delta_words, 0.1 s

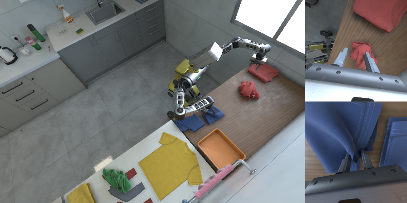R 322 1317 622, 0 100 0, -70 0 -71, 32. L 786 1142 966, 0 100 -1, 74 0 -67, 51. Base. Camera 1345, -12 86 50, 99 14 0

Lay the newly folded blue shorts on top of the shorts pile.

R left 2 near 2 tipaway 0 open 2 L right 0
